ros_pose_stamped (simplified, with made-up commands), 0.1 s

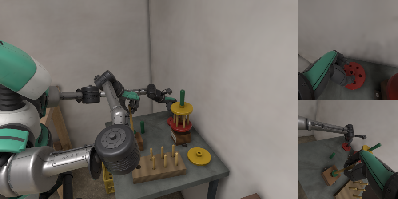R 484 63 223, 1 0 -100, 94 33 1, 4, tips 15 37 124, 24 54 125, 6 56 125, -10 41 58, -22 41 52. L 789 162 62, 21 -37 -91, -87 -50 0, 26, tips 15 -18 124, 15 -75 125, 6 -44 74, -10 -41 66, -21 -39 60. Base. Camera 296 -659 687, 32 81 -48, 92 -39 -4
right_pose: {position: {x: 0.4836, y: 0.0626, z: 0.2227}, orientation: {x: 0.577, y: 0.817, z: 0.004, w: 0.003}}
right_gripper: {position: 0.0035}
right_thumb: {thumb_x: 0.0154, thumb_y: 0.0368, thumb_z: 0.1237}
right_index: {index_x: 0.0237, index_y: 0.0544, index_z: 0.1251}
right_middle: {middle_x: 0.0062, middle_y: 0.0562, middle_z: 0.1248}
right_ring: {ring_x: -0.0104, ring_y: 0.0415, ring_z: 0.0578}
right_little: {little_x: -0.0216, little_y: 0.0415, little_z: 0.0522}
left_pose: {position: {x: 0.7888, y: 0.1617, z: 0.0619}, orientation: {x: 0.845, y: -0.490, z: 0.187, w: 0.109}}
left_gripper: {position: 0.0259}
left_thumb: {thumb_x: 0.0153, thumb_y: -0.0184, thumb_z: 0.1244}
left_index: {index_x: 0.0151, index_y: -0.0749, index_z: 0.1249}
left_middle: {middle_x: 0.0062, middle_y: -0.0437, middle_z: 0.0741}
left_ring: {ring_x: -0.0096, ring_y: -0.0407, ring_z: 0.0661}
left_little: {little_x: -0.0207, little_y: -0.0388, little_z: 0.0597}
base: {forward: 0.0000, left: 0.0000, turn_left: 0.000}

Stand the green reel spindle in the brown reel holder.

right_pose: {position: {x: 0.4827, y: 0.0632, z: 0.2133}, orientation: {x: 0.577, y: 0.817, z: 0.004, w: 0.003}}
right_gripper: {position: 0.0000}
right_thumb: {thumb_x: 0.0162, thumb_y: 0.0423, thumb_z: 0.1221}
right_index: {index_x: 0.0232, index_y: 0.0520, index_z: 0.1245}
right_middle: {middle_x: 0.0061, middle_y: 0.0534, middle_z: 0.1242}
right_ring: {ring_x: -0.0097, ring_y: 0.0410, ring_z: 0.0584}
right_little: {little_x: -0.0208, little_y: 0.0407, little_z: 0.0527}
left_pose: {position: {x: 0.7887, y: 0.1616, z: 0.0621}, orientation: {x: 0.845, y: -0.490, z: 0.187, w: 0.109}}
left_gripper: {position: 0.0264}
left_index: {index_x: 0.0150, index_y: -0.0749, index_z: 0.1249}
left_middle: {middle_x: 0.0061, middle_y: -0.0437, middle_z: 0.0736}
left_ring: {ring_x: -0.0097, ring_y: -0.0408, ring_z: 0.0662}
left_little: {little_x: -0.0204, little_y: -0.0388, little_z: 0.0598}
base: {forward: -0.0001, left: 0.0001, turn_left: 0.000}
